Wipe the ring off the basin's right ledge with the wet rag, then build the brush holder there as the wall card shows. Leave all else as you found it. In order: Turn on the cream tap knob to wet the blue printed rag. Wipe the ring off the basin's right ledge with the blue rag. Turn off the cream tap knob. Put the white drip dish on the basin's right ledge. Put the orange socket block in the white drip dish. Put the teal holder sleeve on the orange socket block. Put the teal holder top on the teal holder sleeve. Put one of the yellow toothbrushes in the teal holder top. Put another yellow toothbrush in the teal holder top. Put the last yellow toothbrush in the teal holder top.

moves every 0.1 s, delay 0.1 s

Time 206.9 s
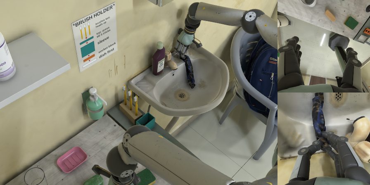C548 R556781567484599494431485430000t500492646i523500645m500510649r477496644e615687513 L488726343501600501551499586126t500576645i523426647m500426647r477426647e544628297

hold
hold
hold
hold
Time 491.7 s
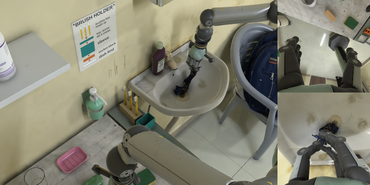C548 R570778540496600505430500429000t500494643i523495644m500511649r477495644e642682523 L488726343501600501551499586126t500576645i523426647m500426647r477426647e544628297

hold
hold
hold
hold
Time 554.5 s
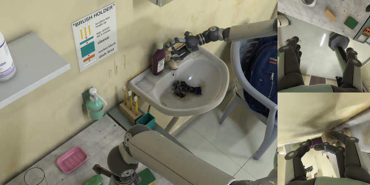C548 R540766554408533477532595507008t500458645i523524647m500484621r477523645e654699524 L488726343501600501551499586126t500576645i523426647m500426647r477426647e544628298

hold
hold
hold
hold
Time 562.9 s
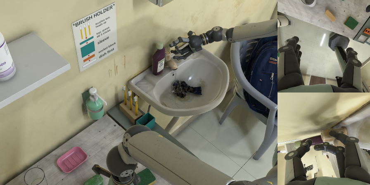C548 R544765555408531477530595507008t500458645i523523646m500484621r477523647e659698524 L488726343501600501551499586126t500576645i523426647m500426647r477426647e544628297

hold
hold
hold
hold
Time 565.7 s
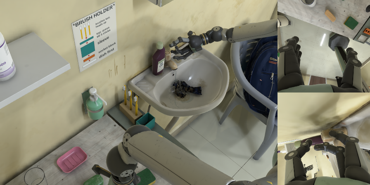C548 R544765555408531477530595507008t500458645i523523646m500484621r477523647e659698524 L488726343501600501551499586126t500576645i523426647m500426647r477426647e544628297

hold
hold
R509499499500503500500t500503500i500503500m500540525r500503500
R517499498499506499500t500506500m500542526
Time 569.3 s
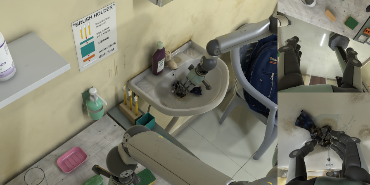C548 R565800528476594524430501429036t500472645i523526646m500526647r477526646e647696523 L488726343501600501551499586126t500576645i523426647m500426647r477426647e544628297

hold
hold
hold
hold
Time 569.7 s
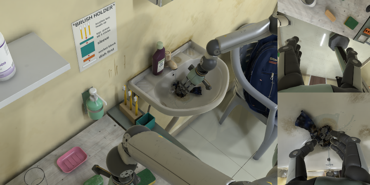C548 R565800528476594524430501429036t500472645i523526646m500526647r477526646e647696523 L488726343501600501551499586126t500576645i523426647m500426647r477426647e544628297

hold
hold
hold
hold
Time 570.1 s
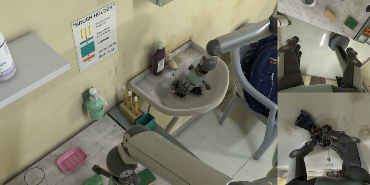C548 R565800528476594524430501429036t500472645i523526646m500526647r477526646e647696523 L488726343501600501551499586126t500576645i523426647m500426647r477426647e544628297

hold
hold
hold
hold
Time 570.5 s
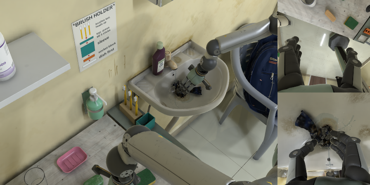C548 R565800528476594524430501429036t500472645i523526646m500526647r477526646e647696523 L488726343501600501551499586126t500576645i523426647m500426647r477426647e544628297

hold
hold
hold
hold
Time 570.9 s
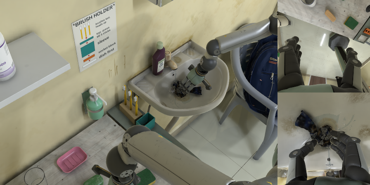C548 R565800528476594524430501429036t500472645i523526646m500526647r477526646e647696523 L488726343501600501551499586126t500576645i523426647m500426647r477426647e544628297

hold
hold
hold
hold
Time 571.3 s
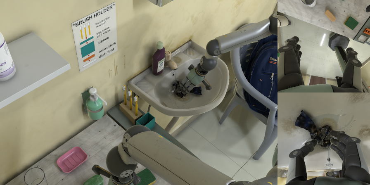C548 R565800528476594524430501429036t500472645i523526646m500526647r477526646e647696523 L488726343501600501551499586126t500576645i523426647m500426647r477426647e544628297

hold
hold
hold
hold
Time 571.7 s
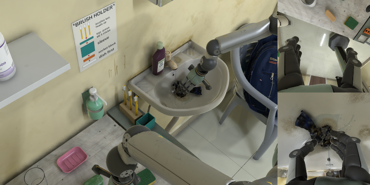C548 R565800528476594524430501429036t500472645i523526646m500526647r477526646e647696523 L488726343501600501551499586126t500576645i523426647m500426647r477426647e544628297

hold
hold
hold
hold
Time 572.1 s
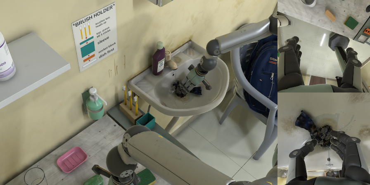C548 R565800528476594524430501429036t500472645i523526646m500526647r477526646e647696523 L488726343501600501551499586126t500576645i523426647m500426647r477426647e544628297

R499503501499501499500
R496508503499501498500
R494514504499501496500
R493516505499501495500
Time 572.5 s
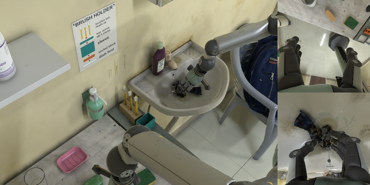C548 R564802529477594524429501429036t500472645i523526646m500526647r477526646e645697523 L488726343501600501551499586126t500576645i523426647m500426647r477426647e544628297

R493514505499501496500
R495510504499501498500
R499505502500500499500
hold
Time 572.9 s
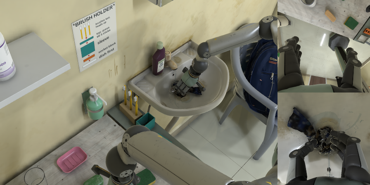C548 R561808531484596522428504430036t500472645i523526646m500526647r477526646e637700520 L488726343501600501551499586126t500576645i523426647m500426647r477426647e544628297

hold
hold
hold
hold
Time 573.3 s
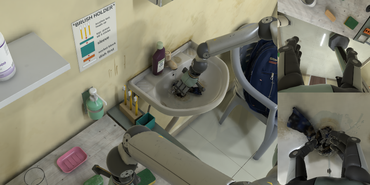C548 R561809531484596523429504430036t500472645i523526646m500526647r477526646e637701520 L488726343501600501551499586126t500576645i523426647m500426647r477426647e544628297

R500500500
hold
hold
hold
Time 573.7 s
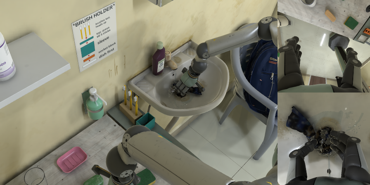C548 R561809531484596523429504430036t500472645i523526646m500526647r477526646e636701520 L488726343501600501551499586126t500576645i523426647m500426647r477426647e544628297

hold
hold
hold
hold
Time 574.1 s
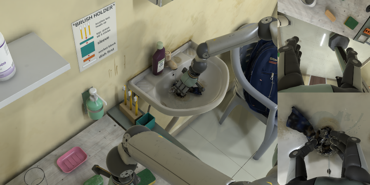C548 R561809531484596523429504430036t500472645i523526646m500526647r477526646e636701520 L488726343501600501551499586126t500576645i523426647m500426647r477426647e544628297

R501501500
R500503501
R500505501
R500505501
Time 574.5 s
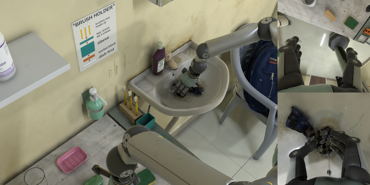C548 R560810532484596523429504430036t500472645i523526646m500526647r477526646e636701520 L488726343501600501551499586126t500576645i523426647m500426647r477426647e544628297

R501504501
R500504501
R500505501
R500505501
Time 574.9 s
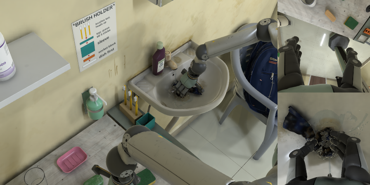C548 R560812532484596523429505430036t500472645i523526646m500526647r477526646e635702519 L488726343501600501551499586126t500576645i523426647m500426647r477426647e544628297

R500504501
R500504501
R500505501
R501505501
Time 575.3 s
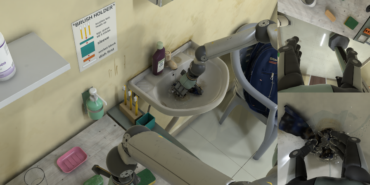C548 R560815533484596523429504430036t500472645i523526646m500526647r477526646e634704519 L488726343501600501551499586126t500576645i523426647m500426647r477426647e544628297

R501505501
R500505501
R501499500i500501501
hold
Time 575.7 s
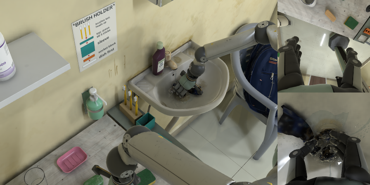C548 R559816533483596522429504430036t500472645i523525645m500526646r477526646e634705518 L488726343501600501551499586126t500576645i523426647m500426647r477426647e544628297

Ri500501501
hold
hold
hold
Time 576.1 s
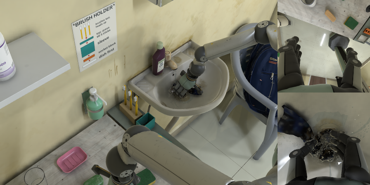C548 R559816533484596522429504430036t500472645i523525646m500526646r477526646e634704518 L488726343501600501551499586126t500576645i523426647m500426647r477426647e544628298

hold
hold
hold
Ri500502500
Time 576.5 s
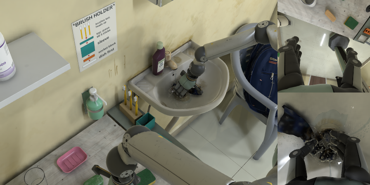C548 R559816533484596523429504430036t500472645i523525646m500526646r477526646e634704518 L488726343501600501551499586126t500576645i523426647m500426647r477426647e544628297

hold
hold
Ri500502501
Rr500500501
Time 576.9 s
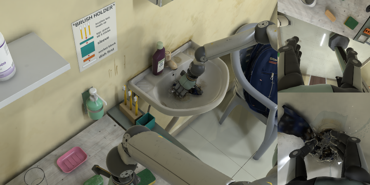C548 R560816533484596523429504430036t500472645i523526646m500526646r477526646e634704518 L488726343501600501551499586126t500576645i523426647m500426647r477426647e544628297

hold
hold
hold
hold
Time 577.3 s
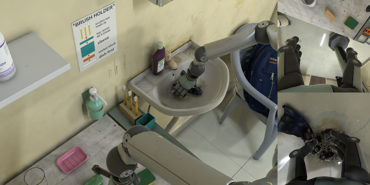C548 R560816533484596523429504430036t500472645i523526647m500526646r477526647e634704518 L488726343501600501551499586126t500576645i523426647m500426647r477426647e544628297

Rt500502500i500498500m500498500r500496499
Rt500504500i500495500m500495500r500494499
R501501500t500504500
Rt500504500i500495500m500495500r500495500
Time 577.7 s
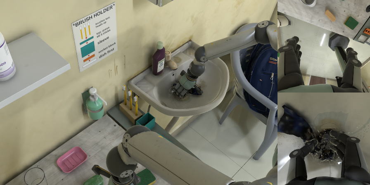C548 R559816533484596522429504430033t500474645i523525647m500525646r477523647e634704518 L488726343501600501551499586126t500576645i523426647m500426647r477426647e544628297

Rt500504500i500495500m500495500r500495500
Rt500504500i500495500m500495500
R501502500t500504500i500495500m500495500r500495500
Rt500504500i500495500m500495500r500495500
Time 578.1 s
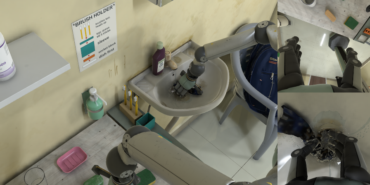C548 R559816533484596522429504430023t500478645i523519646m500519646r477518647e634705518 L488726343501600501551499586126t500576645i523426647m500426647r477426647e544628297

R502501501t500504500i500496500m500495500r500495500
Rt500504500i500496500m500495500r500495500
Rt500504500i500496500m500495500r500495500
R502502501t500505500i500496500m500495500r500495500
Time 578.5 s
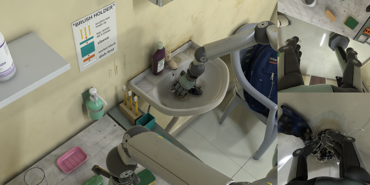C548 R559816533484596522429504430015t500482645i523515646m500514647r477514647e634705518 L488726343501600501551499586126t500576645i523426647m500426647r477426647e544628297

Ri500496500m500495500r500494500
Rt500505500i500496501m500495500r500494500
Rt500505500i500496501m500494500r500494500
Rt500505500i500496501m500494500r500494500
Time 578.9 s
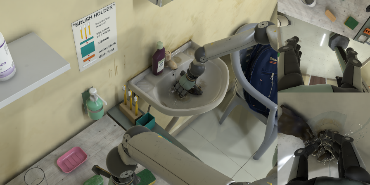C548 R559816533483596522429504430006t500485645i523511646m500509647r477509647e634705518 L488726343501600501551499586126t500576645i523426647m500426647r477426647e544628297

Rt500505500i500495500m500494499r500493499
Rt500506500i500494500m500493499r500494499
R503502501t500507499i500494500
Rt500502499i500494500m500497499
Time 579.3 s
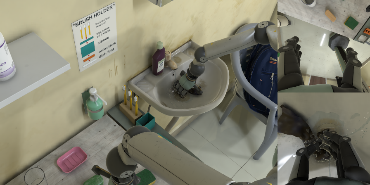C548 R559816533483596522429504430001t500488646i523507647m500506648r477503647e634705518 L488726343501600501551499586126t500576645i523426647m500426647r477426647e544628298

Rt500504498i500496499m500495498
Rt500509496i500497498m500492497r500496498
Rt500514494i500495497m500490496r500494497
Rt500517493i500494497m500488495r500492497
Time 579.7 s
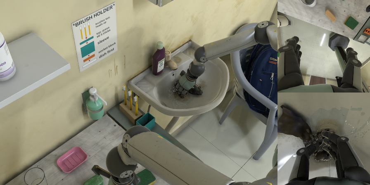C548 R559816533483596522429504430000t500488646i523504647m500506648r477501647e634705518 L488726343501600501551499586126t500576645i523426647m500426647r477426647e544628298

Rr500494497
R502501501t500516493
hold
R502502501
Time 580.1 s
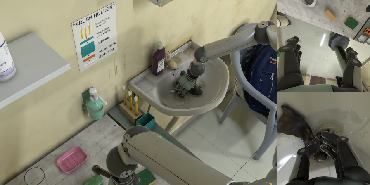C548 R559816533484596523429504430000t500490646i523501646m500508649r477496644e634705518 L488726343501600501551499586126t500576645i523426647m500426647r477426647e544628298

hold
hold
hold
hold
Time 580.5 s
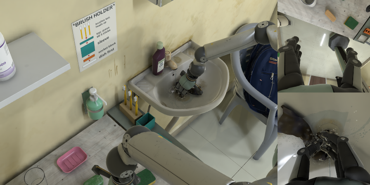C548 R559816533484596523429504430000t500490646i523501645m500508649r477496644e634705518 L488726343501600501551499586126t500576645i523426647m500426647r477426647e544628298

hold
hold
hold
hold
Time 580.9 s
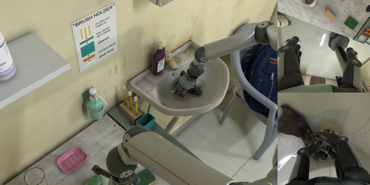C548 R559816533484596523429504430000t500490646i523501645m500508649r477496644e634705518 L488726343501600501551499586126t500576645i523426647m500426647r477426647e544628298

hold
hold
hold
hold
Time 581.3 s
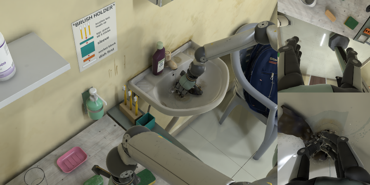C548 R559816533484596523429504430000t500490646i523501645m500508649r477496644e634705518 L488726343501600501551499586126t500576645i523426647m500426647r477426647e544628298

hold
hold
hold
hold
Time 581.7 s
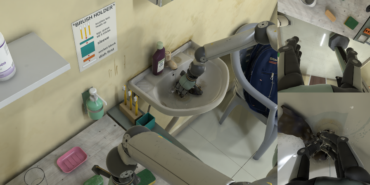C548 R559816533484596523429504430000t500490646i523501645m500508649r477496644e634705518 L488726343501600501551499586126t500576645i523426647m500426647r477426647e544628298

hold
hold
hold
hold
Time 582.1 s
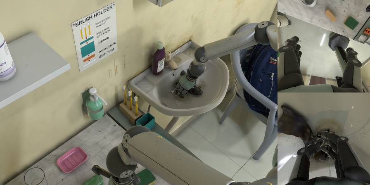C548 R559816533484596523429504430000t500490646i523501645m500508649r477496644e634705518 L488726343501600501551499586126t500576645i523426647m500426647r477426647e544628298

hold
R501499500
R501498500501500501500
R500497500503500503500
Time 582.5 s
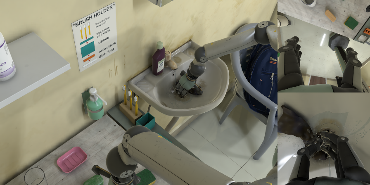C548 R559816533484596523429504430000t500491646i523501645m500508649r477496644e634705518 L488726343501600501551499586126t500576645i523426647m500426647r477426647e544628298

R499494500504500505500t500510495i500500499m500488495r500500501
R498491499504499506500t500507497i500502501m500490496r500502502
R496490499504499507500i500502501r500502501
R494491500505499507500
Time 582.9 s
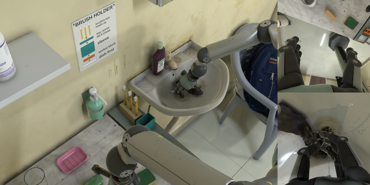C548 R558814533478594527429503430000t500492645i523500644m500509649r477496645e637704520 L488726343501600501551499586126t500576645i523426647m500426647r477426647e544628297

R493492500505499506500
R493493500504500506500
R494494500503500505500
R496496500503499504500
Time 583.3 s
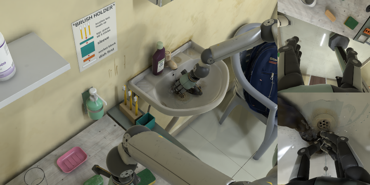C548 R555810533469589533429501429000t500492645i523501645m500509649r477497645e640704521 L488726343501600501551499586126t500576645i523426647m500426647r477426647e544628297

R498497500502499503500
hold
hold
hold
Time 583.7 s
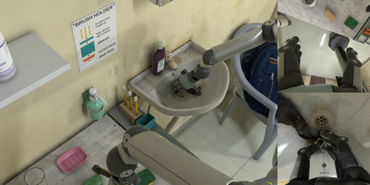C548 R553809533465587535430501429000t500492645i523501645m500509649r477497645e642704521 L488726343501600501551499586126t500576645i523426647m500426647r477426647e544628297

hold
hold
hold
hold
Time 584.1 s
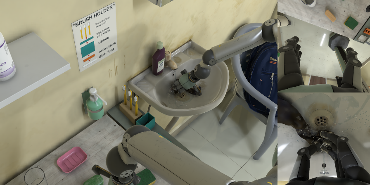C548 R553809533465587535430501429000t500492645i523501645m500509649r477497645e642704521 L488726343501600501551499586126t500576645i523426647m500426647r477426647e544628297

hold
hold
hold
hold
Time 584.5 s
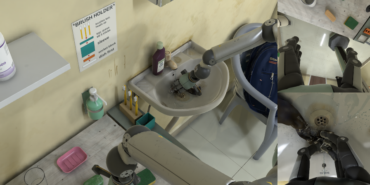C548 R553809533465587535430501429000t500492645i523501645m500509649r477497645e642704521 L488726343501600501551499586126t500576645i523426647m500426647r477426647e544628297

hold
hold
hold
hold
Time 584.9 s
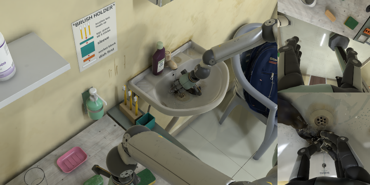C548 R553809533465587535430501429000t500492645i523501645m500509649r477497645e642704521 L488726343501600501551499586126t500576645i523426647m500426647r477426647e544628297

hold
hold
hold
hold
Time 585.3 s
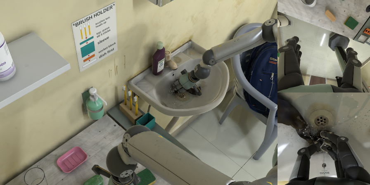C548 R553809533465587535430501429000t500492645i523501645m500509649r477497645e642704521 L488726343501600501551499586126t500576645i523426647m500426647r477426647e544628297

hold
hold
hold
hold
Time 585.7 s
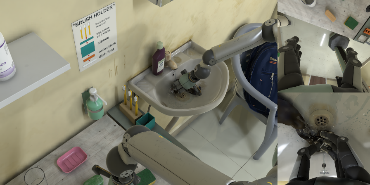C548 R553809533465587535430501429000t500492645i523501645m500509649r477497645e642704521 L488726343501600501551499586126t500576645i523426647m500426647r477426647e544628297

hold
hold
hold
hold
